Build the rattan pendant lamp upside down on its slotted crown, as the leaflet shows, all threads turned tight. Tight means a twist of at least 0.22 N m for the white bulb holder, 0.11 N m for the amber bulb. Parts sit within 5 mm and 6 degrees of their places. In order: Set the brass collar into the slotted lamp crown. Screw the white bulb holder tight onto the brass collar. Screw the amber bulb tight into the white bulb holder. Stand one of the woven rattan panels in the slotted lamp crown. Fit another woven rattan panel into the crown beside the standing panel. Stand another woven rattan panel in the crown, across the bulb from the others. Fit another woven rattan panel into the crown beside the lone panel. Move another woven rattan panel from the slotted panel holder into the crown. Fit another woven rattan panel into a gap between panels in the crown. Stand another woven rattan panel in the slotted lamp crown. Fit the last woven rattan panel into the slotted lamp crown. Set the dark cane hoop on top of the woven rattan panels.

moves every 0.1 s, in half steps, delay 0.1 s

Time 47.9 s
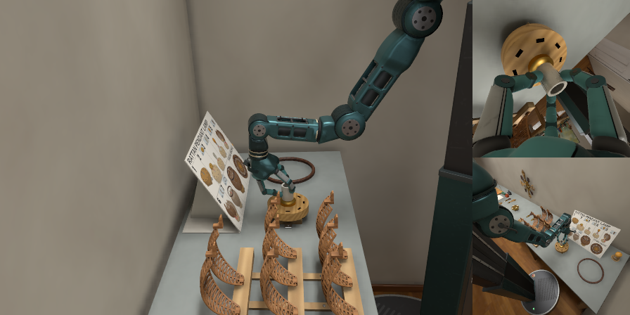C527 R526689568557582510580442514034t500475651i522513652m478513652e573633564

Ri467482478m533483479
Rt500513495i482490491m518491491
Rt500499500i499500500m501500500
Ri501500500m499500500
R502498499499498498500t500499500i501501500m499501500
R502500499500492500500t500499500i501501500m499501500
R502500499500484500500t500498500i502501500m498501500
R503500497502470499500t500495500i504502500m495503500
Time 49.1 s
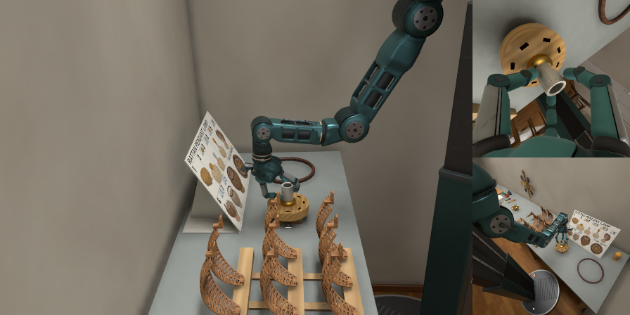C527 R527688568550581531570442541050t500466652i528516653m471517653e576634561

R510500493499390498500
R511500496500388500500
R512502498500386500500
R511500501502386499500
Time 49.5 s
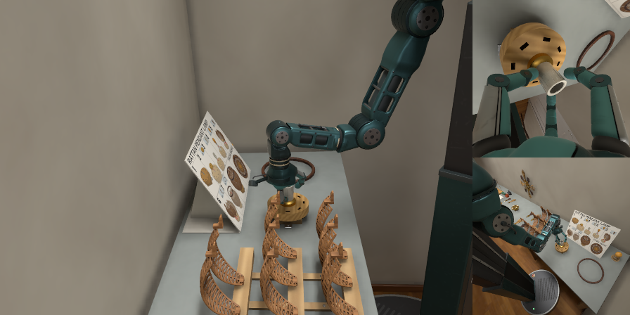C527 R528688567508581558512441580050t500467652i529517653m471517653e592641559

R511500503502386499500
R510500505502386499500
R509502508499386498500
R507500508499388498500
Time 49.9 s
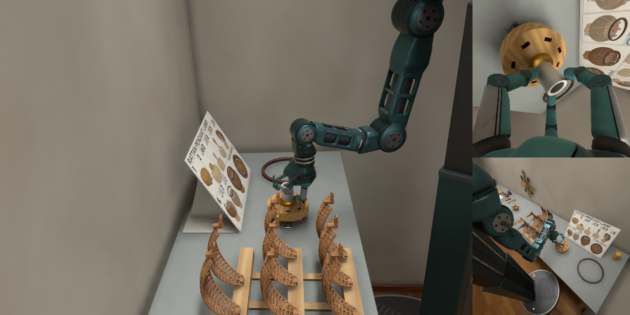C527 R529688567462580545449441562050t500467652i529517653m471517653e608644562

R503500510502392499500
R501500510503394501500
R499500509502396499500
R499500509502394499500
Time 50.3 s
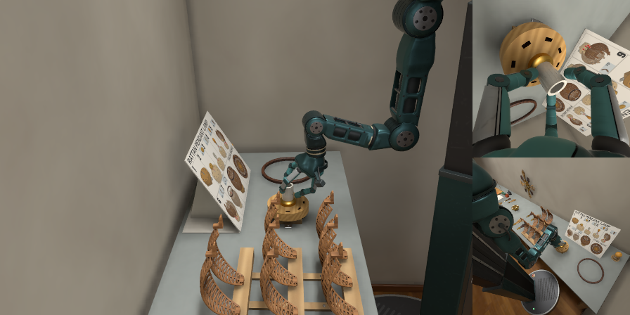C527 R529688568442580510421441515050t500467652i529517653m471517653e613644564

R497502509502392499500
R495502510502392499500
R492500507502388499500
R491500505502386499500
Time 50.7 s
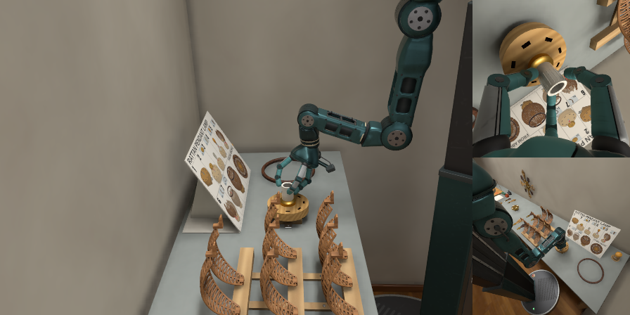C527 R529688569451581467434441454050t500467652i529517653m471517653e608644566

R491500505500386500500
R490498503502386499500
R490498501502390499500
R491500499502396499500t500502501i497498500m503498500
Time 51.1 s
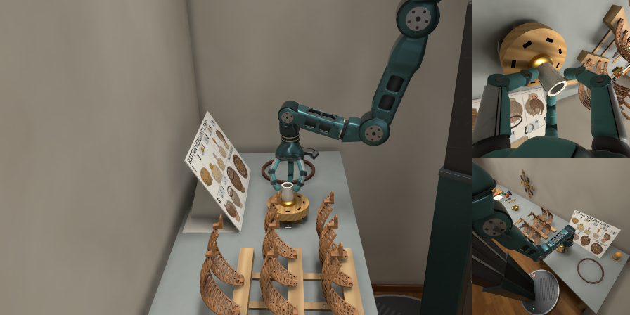C527 R528688570492581442489441420050t500467652i529517653m471517653e593641571

R492500496500412500500t500508501i492495500m508496500
R494498495501430502500t500506500i496497500m505497500
R497498497501450502500t500508497i490494496m510494496
R497500499500466500500t500517492i479488488m520488489
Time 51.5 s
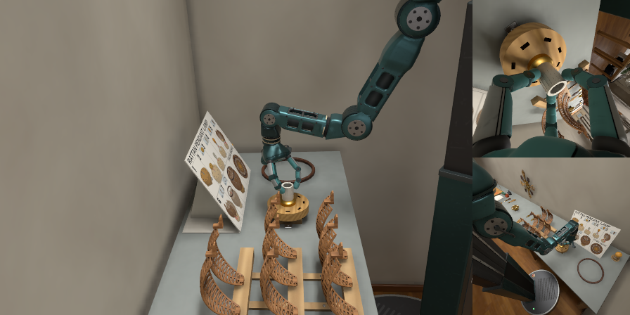C527 R527688569529581449540441430041t500471653i525514653m476514653e582636572

R499500498500484500500t500519491i476486486m523487487
Ri477487488
Rt500519492i475485486m524486487
R500498500500500500500t500521491i472484483m527484484
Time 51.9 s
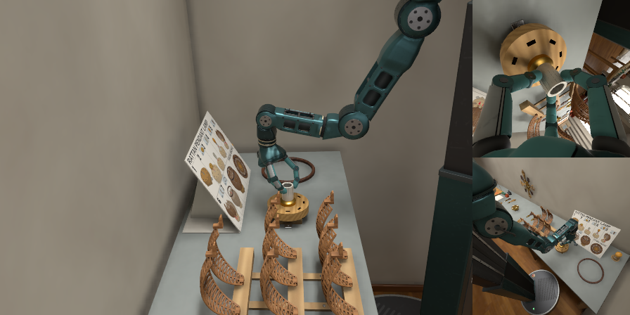C527 R527689569536581454551442436036t500474651i523513652m478513651e580636571

R500498500500502500500t500523489i469482480m530483481
R501498502500510500500
R503498501498524501500
R505496503497542499500m530483481
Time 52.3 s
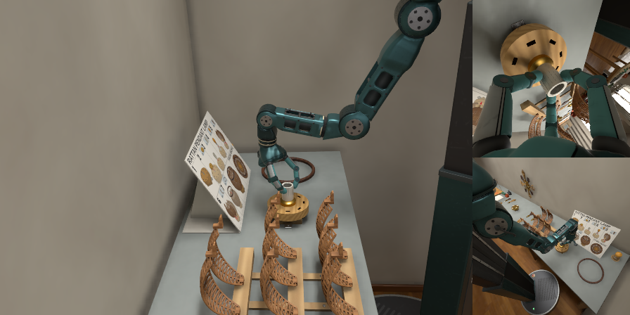C527 R527689569535582454549442435035t500474651i522513652m478513651e580636571

R507496502497560499500
R509498501498578501500
R511498501498594501500
R512498498497606499500
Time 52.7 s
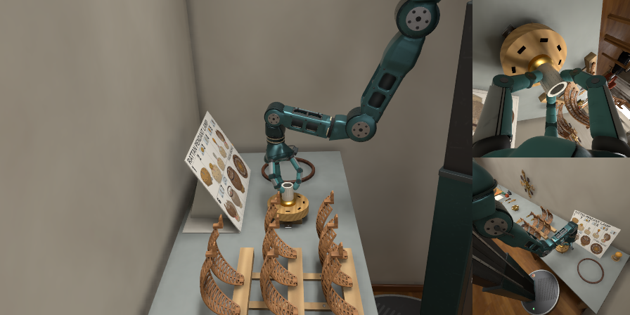C527 R528689569507581442512442419035t500474651i522513652m478513651e591640571

R511498496497612499500
R511498494498614501500
R510498491498614501500
R507498489498612501500
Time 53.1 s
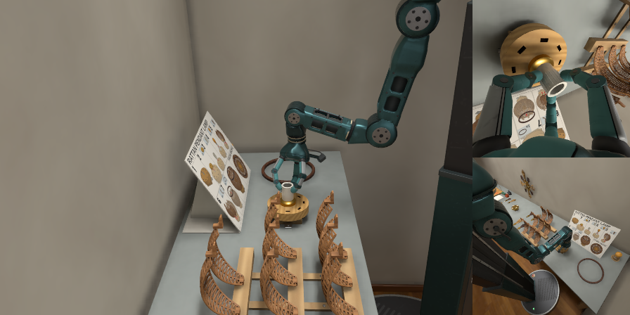C527 R529689569462581455449442437035t500474651i522513652m478513651e606644566

R505498490496610501500
R503498489496608501500
R501498489498606501500
R499496490499604503500
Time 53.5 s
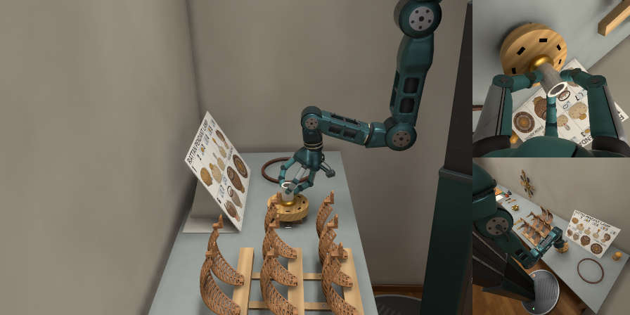C527 R529689568442581490420441485035t500475651i522513652m478513651e613644564

R497498490499604503500t500522490i469483480m531483481
R493498492499606503500i468483480m531483481
R491498492499612503500i468483480m531483481
R489498493499614503500i468484480m531483480
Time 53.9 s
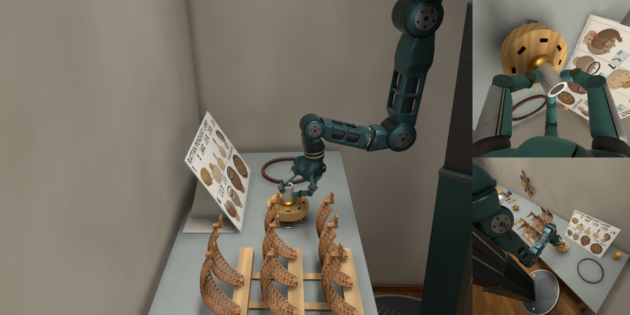C527 R529689567455581538437441551035t500475651i522513652m478513651e606644562

R488498495499614503500i468484480m531483480
R489498497501616502500i468484480m531483480
R487498500501616502500i468484480m531483480
R488498502501616502500i468484480m531483480
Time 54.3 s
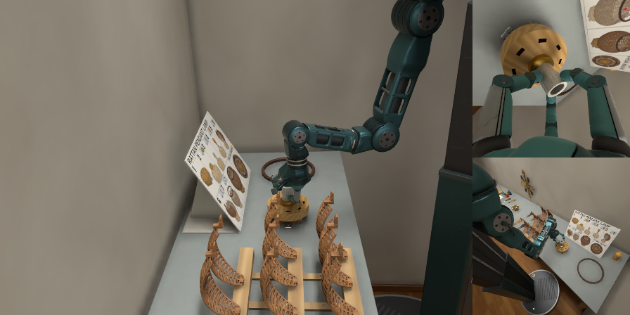C527 R528689567498581559497441581035t500475651i522513652m478513651e590640559

R489496506501614502500i468484480m531483480
R490496507501612502500i468484480m531484480
R492498509501606502500i468484480m531484480
R494498508502594499500t500521490i468484479m532484480
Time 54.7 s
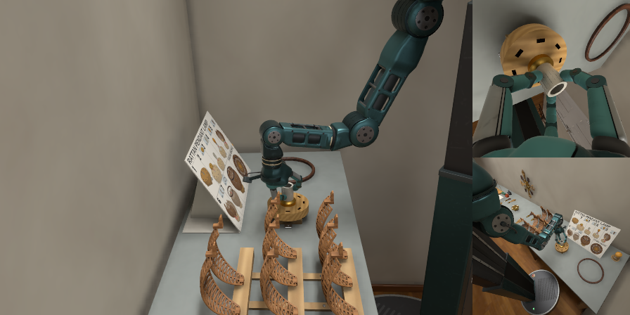C527 R527689567542581541558442557035t500475651i522513652m478513651e577635560

R496496508502580499500i468484479m532484480
R497496505502560499500i468484479m532484480
R499496504500540500500i468484479m532484480
R501496502500524500500i468484479m532484480
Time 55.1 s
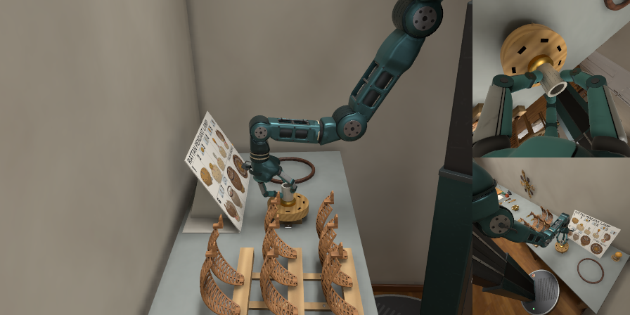C527 R526689568556581516578442522035t500475651i522513652m478513651e574633563

Ri468484479m532484480
R500498500502502499500i468485479m532484480
Ri467485479m532484480
Ri467485479m532484480
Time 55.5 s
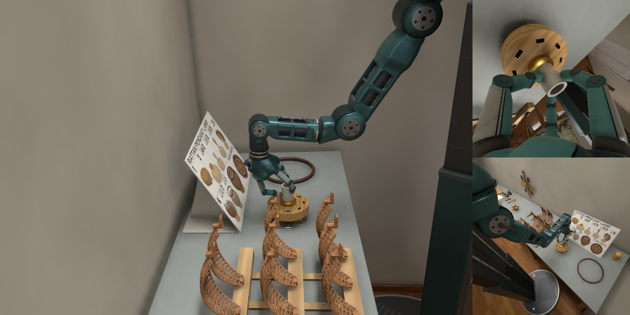C527 R526689568557582510580442514035t500475651i522513652m478513651e574633564

Ri467485479m532484480
R500496500i467485479m532484480
Ri467485479m532484480
R500494500i467485479m532484480
Ri467485479m532484480
Ri467485479m532484480
Ri467485479m532484480
Rt500516494i474488486m525488487
Rt500506498i491496496m509496496
Rt500499500i501500500m499500500
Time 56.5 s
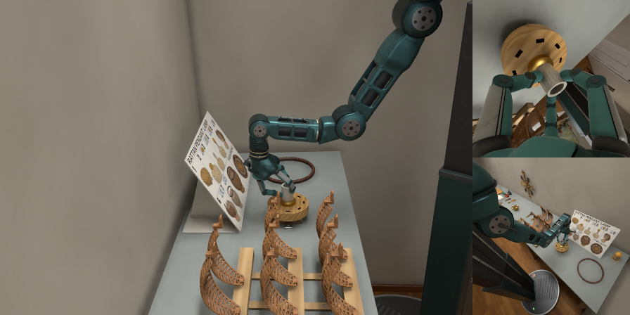C527 R526689568557582510580442514036t500474651i523513652m477513652e574633564

R500496500499498498500
R502496499499496498500t500499500i501501500m499501500
R501498497502488499500t500499500i501501500m499501500
R501500497502478499500t500498499i502501499m498501499
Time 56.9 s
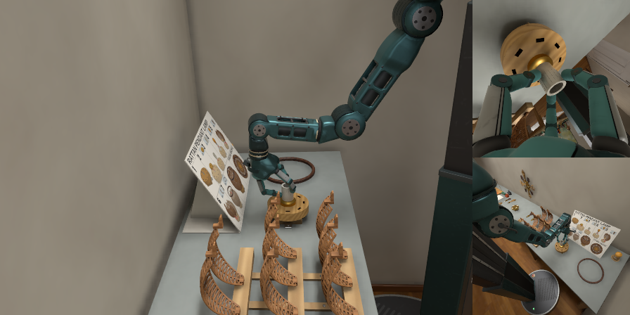C527 R526688568557581511580442516041t500472652i525514652m475514652e573633564

R503500495500460500500t500498499
R504500492499442498500i501501500m499501500
R506502492500422500500i502501500m498501500
R508502491500406500500t500499501i502501501m498501501
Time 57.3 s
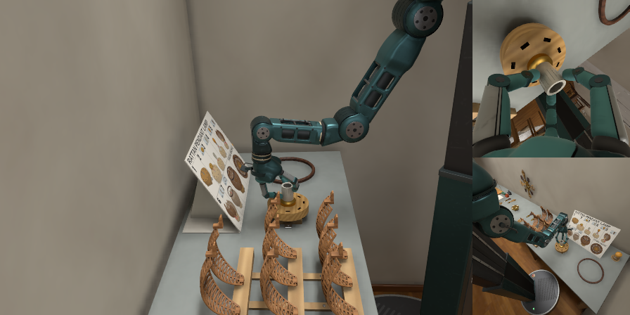C527 R526688567550581530570441541044t500470651i526515652m474515651e575634562

R510500493500394500500t500498502i502501501
R511500494502388499500
R512500498502386499500m499501500
R513500500499386498500t500499500
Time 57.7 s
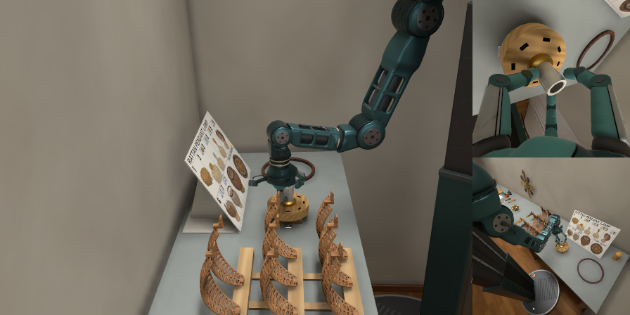C527 R527688567514581557520441578048t500468653i528516653m472516652e586639559

R511500503499386498500
R510500505502386499500
R509500508502386499500i501500500
R507500508502386499500
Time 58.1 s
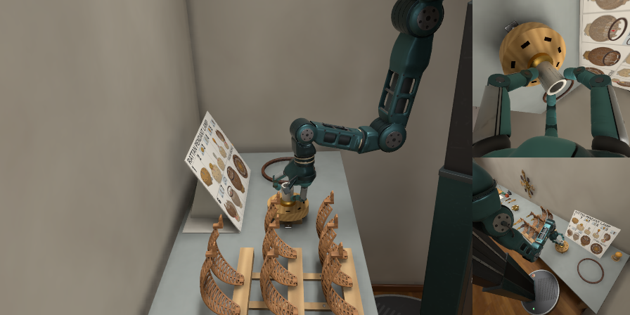C527 R529688567466580549455441567050t500467652i528516653m471517652e602643561

R505500509500390500500
R503502510502394499500
R501502508502396499500
R499500509502396499500
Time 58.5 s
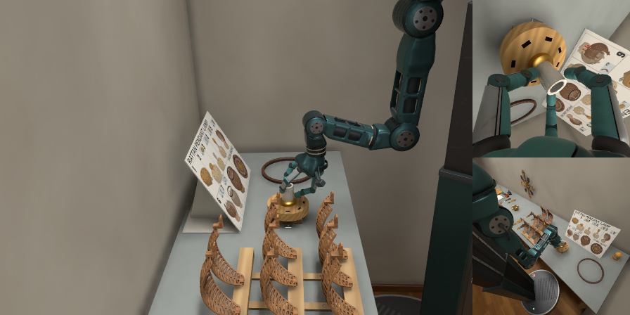C527 R529688568441580511421440515050t500467652i529517653m471517652e613644563

R497500509502394499500
R494500508502392499500
R494500508502390499500
R494500508502388499500
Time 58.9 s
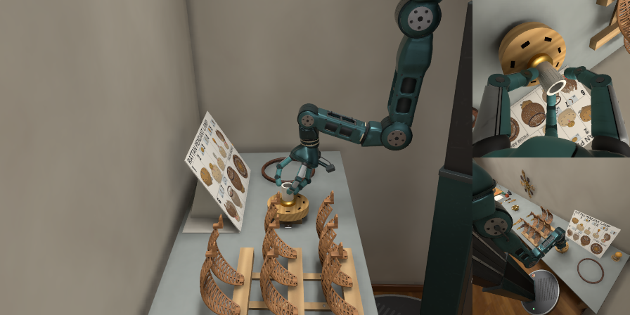C527 R529688569454581462439441448050t500467652i529517653m471517652e607644566

R491500505502386499500
R489498504502384499500
R490500501502388499500
R489500499502392499500
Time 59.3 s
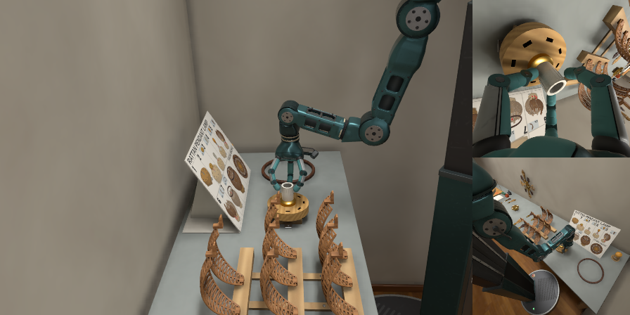C527 R528688570497581441497441419050t500467652i529517653m471517652e591640571

R491500497500404500500t500506500i495497500m504498501
R492498496500420500500t500511500i490494500m509495501
R497498497501440502500t500506500i496497500m504497500
R499498498501458502500t500504498i494496497m506497497
